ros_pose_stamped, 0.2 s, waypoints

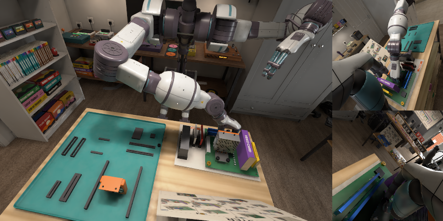R 519 287 60, 23 7 -97, -19 98 3, 0, tips 19 48 153, 24 78 154, 9 55 79. L 331 429 385, 0 0 -100, -77 64 0, 119, tips 21 12 152, 34 -127 155, 9 -129 155. Base. Camera 1056 16 694, -74 -7 -67, -15 99 7
right_pose: {position: {x: 0.5189, y: 0.2870, z: 0.0597}, orientation: {x: -0.091, y: 0.988, z: 0.024, w: 0.121}}
right_gripper: {position: 0.0000}
right_thumb: {thumb_x: 0.0186, thumb_y: 0.0484, thumb_z: 0.1525}
right_index: {index_x: 0.0242, index_y: 0.0784, index_z: 0.1544}
right_middle: {middle_x: 0.0088, middle_y: 0.0552, middle_z: 0.0792}
left_pose: {position: {x: 0.3307, y: 0.4286, z: 0.3850}, orientation: {x: -0.423, y: 0.906, z: -0.002, w: 0.000}}
left_gripper: {position: 0.1190}
left_thumb: {thumb_x: 0.0210, thumb_y: 0.0121, thumb_z: 0.1524}
left_index: {index_x: 0.0338, index_y: -0.1267, index_z: 0.1547}
left_middle: {middle_x: 0.0086, middle_y: -0.1285, middle_z: 0.1546}
base: {forward: 0.0000, left: 0.0000, turn_left: 0.000}

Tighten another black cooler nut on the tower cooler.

right_pose: {position: {x: 0.5175, y: 0.2874, z: 0.0587}, orientation: {x: -0.087, y: 0.989, z: 0.023, w: 0.121}}
right_thumb: {thumb_x: 0.0255, thumb_y: 0.0663, thumb_z: 0.1459}
right_index: {index_x: 0.0262, index_y: 0.0628, index_z: 0.1497}
right_middle: {middle_x: 0.0088, middle_y: 0.0553, middle_z: 0.0790}
left_pose: {position: {x: 0.3307, y: 0.4290, z: 0.3850}, orientation: {x: -0.422, y: 0.906, z: -0.003, w: 0.000}}
left_thumb: {thumb_x: 0.0220, thumb_y: 0.0125, thumb_z: 0.1528}
left_index: {index_x: 0.0339, index_y: -0.1283, index_z: 0.1548}
left_middle: {middle_x: 0.0086, middle_y: -0.1291, middle_z: 0.1546}
base: {forward: 0.0001, left: 0.0000, turn_left: 0.000}
